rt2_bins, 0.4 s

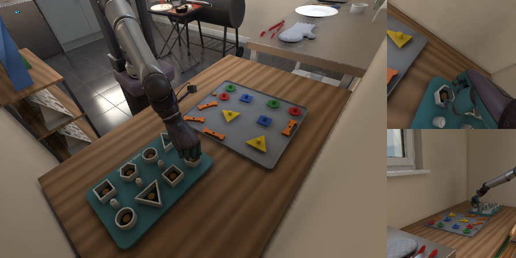R 688 -151 63, 0 0 -100, 100 -4 0, 17, tips 16 25 124, 15 70 126, 6 43 73, -10 40 64, -22 39 59. Base. Camera 1000 -356 564, -56 41 -72, 64 77 -7

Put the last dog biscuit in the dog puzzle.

0 125 132 144 128 128 130 209 127 127 129 128 128 128 128 128 129 128 128 129 128 128 128 128 128 128
